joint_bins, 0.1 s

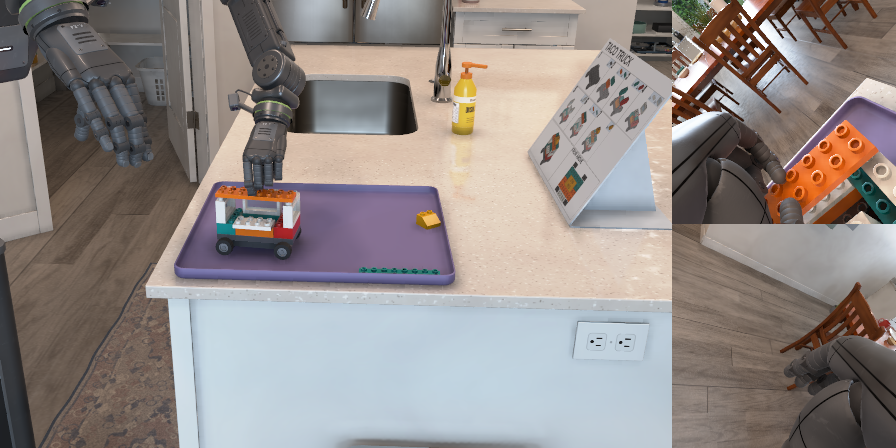R joints 120 29 -118 101 -103 61 -103, 576 -81 338, 0 0 -100, 100 0 0, 81, tips 13 -10 103, 18 89 104, 3 90 105, -11 90 102, -24 88 86. L joints 96 93 -131 115 117 -31 -66, 353 335 104, 3 -5 -100, -49 87 -5, 6, tips 14 -26 90, 15 -53 92, 5 -36 58, -8 -35 52, -18 -34 47. Torso joints 909. Base. Camera 1247 -535 588, -59 70 -40, 76 64 1

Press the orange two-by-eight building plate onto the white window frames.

128 128 128 128 128 128 128 255 128 128 128 128 128 128 128 128 128 128 128 128 128 128 128 128 128 128 128 129 128 127 12 128 128 128 128 128 128 128 128 128 128 128 128 128 128 128 128 128 128 128
